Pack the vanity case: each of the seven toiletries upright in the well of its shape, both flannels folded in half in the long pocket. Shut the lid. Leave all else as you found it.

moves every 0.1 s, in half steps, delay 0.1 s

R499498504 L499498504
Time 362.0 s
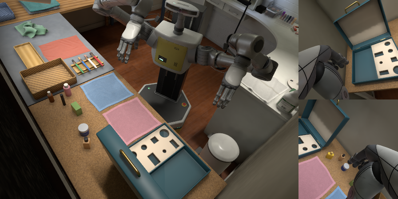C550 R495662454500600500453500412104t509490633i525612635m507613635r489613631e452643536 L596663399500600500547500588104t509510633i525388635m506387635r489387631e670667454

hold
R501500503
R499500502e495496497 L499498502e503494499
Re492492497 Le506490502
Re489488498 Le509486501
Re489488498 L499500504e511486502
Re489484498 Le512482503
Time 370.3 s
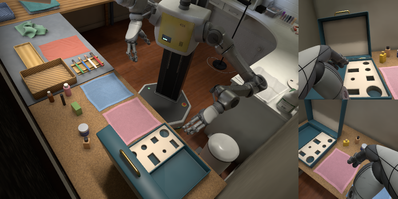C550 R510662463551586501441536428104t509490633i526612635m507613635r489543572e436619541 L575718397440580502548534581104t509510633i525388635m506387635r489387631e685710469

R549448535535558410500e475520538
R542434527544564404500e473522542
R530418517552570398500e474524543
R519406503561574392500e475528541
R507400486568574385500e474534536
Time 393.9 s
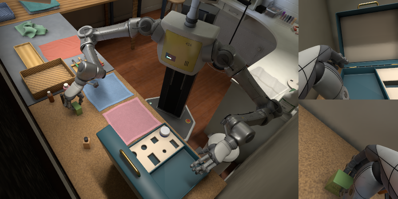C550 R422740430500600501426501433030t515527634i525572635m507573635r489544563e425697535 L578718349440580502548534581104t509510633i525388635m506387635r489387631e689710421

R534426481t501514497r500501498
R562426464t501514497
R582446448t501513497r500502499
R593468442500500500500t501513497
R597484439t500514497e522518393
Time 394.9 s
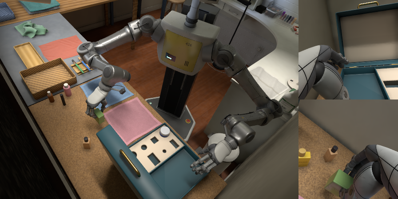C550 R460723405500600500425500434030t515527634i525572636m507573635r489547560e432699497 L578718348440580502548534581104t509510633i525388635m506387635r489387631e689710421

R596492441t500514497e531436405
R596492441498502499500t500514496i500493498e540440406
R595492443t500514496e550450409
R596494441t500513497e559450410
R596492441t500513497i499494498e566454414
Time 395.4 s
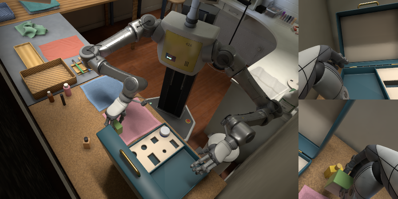C550 R485722389500600500424500435029t515527634i526572635m507573636r489547560e442685472 L579718348440580502548534581104t509510633i525388635m506387635r489387631e689710421

R596492441t500514497e570448419
R595492443498502499500t500514497e579464423
R596492441t500514497e588482428
R598494442t500513497e593494434
R596494441t500514497
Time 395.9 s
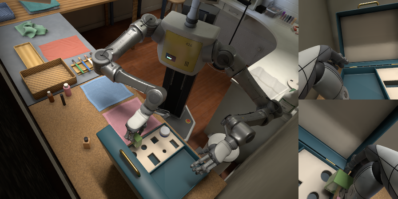C550 R510721373500600501423500436030t515527634i526572635m507573636r489547560e461675451 L579718348440580502548534581104t509510633i525388635m506387635r489387631e689710421

R595500443498500499500t500514497
R591510445t500514497e604490451
R568528461t500513497e576484468
R539540478t500513497e547498483
R513530492t500514497
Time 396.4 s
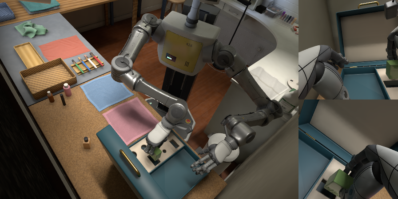C550 R532725360500600501423500436030t515527634i526572635m507573636r489547560e485672439 L579718348440580502548534581104t509510633i525388635m506387635r489387631e689710421

R501510498t500514497
Rt500514497
Rt500513497
Rt500513497
Rt500514497
R497498505t500514497
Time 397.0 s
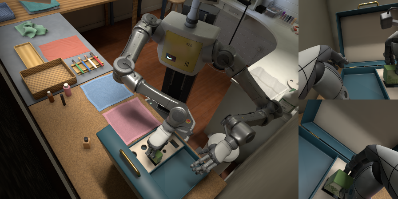C550 R533728359500600500423500436030t515527634i526572635m507573636r489547560e487673438 L579718348440580502548534581104t509510633i525388635m506387635r489387631e689710421

Rt499514497
Rt499514497
Rt499514497
Rt499514497
Rt499514497
R499504502502502501500t499514497
R497516498504502501500t499514497
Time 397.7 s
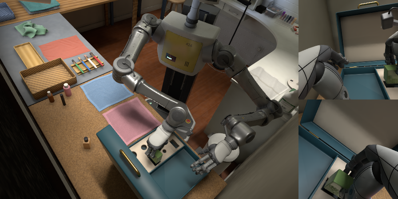C550 R533728359500600500423500436030t515527634i526572635m507573636r489547560e487673438 L579718348440580502548534581104t509510633i525388635m506387635r489387631e689710421

R497524498506502499500t499514497
R497526501t499514497
R498526503t499514496
R499532502t499514496i500494499
R499528502t499514497
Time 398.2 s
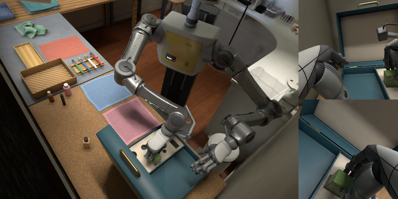C550 R532735359500600503422502437030t515527634i526572635m507573636r489547560e489677438 L579718348440580502548534581104t509510633i525388635m506387635r489387631e689710421

Rt499513497m500492497
Rt499513497
Rt499513497
Rt499514497
R501498503t499507499i499497500m500496499
Rt500500499i499500500m499500500
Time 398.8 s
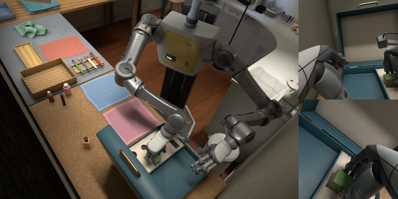C550 R532738359500600503423502437030t515527634i526572635m507572635r489547560e489679438 L579718348440580502548534581104t509510633i525388635m506387635r489387631e689710421

Rt500499500i500501500m500501500
R498498503
Ri501501500m500501500
Rt500499500i500502500m500501500
Rt499496500i500505500m500505500
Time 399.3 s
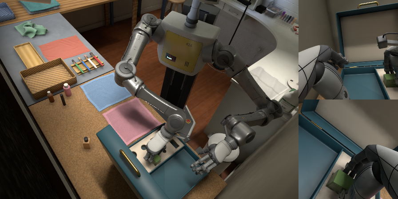C550 R532738359500600503422502437033t514524634i526574636m507574636r489547560e489679438 L579718348440580502548534581104t509510633i525388635m506387635r489387631e689710421

Rt499495500i500505500m500506500r500498505
Rt500498500i500504500
Rr500499506
Rt500501500r500499506
Rr500499505
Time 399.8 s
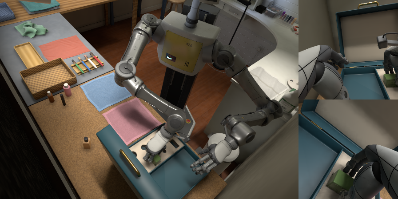C550 R532738359500600503422502437043t514521634i526579636m507580636r489545565e489679438 L579718348440580502548534581104t509510633i525388635m506387635r489387631e688710421

Rm500499500r500499504
hold
hold
R497470505
R489446510500498500500e486466500
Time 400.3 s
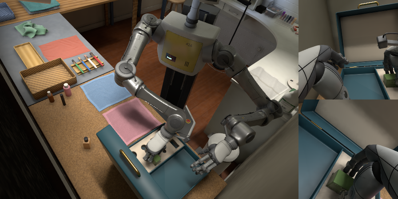C550 R532738359500600503422502437042t514521634i526580636m507579636r489544571e489679438 L579718348440580502548534581104t509510633i525388635m506387635r489387631e688710421

R462438525500490500500
R434450543500482500500
R416464555498472499500
R412472557498466499500e385482559
R416480555500464500500e392482566
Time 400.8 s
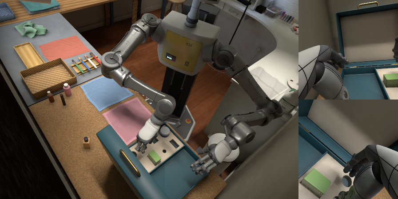C550 R519726367500600502433501426042t514521634i526580636m507579636r489544571e472672444 L578718348440580502548534581104t509510633i525388635m506387635r489387631e688710421

R420482553500464500500e401484571
R420484548501462498500
R418486544501462498500
R414486537498464499500
R411486530498464499500
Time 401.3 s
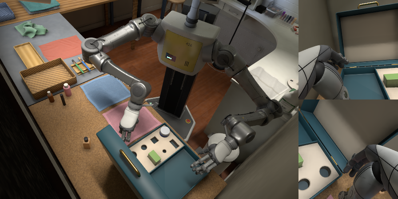C550 R498722379500600501460501408042t514521634i526580636m507579636r489544571e446668463 L579718348440580502548534581104t509510633i525388635m506387635r489387631e689710421

R405488514498464499500e442480577
R403496499500468500500
R419506481500476500500
R444516473498486499500
R473514480498494499500
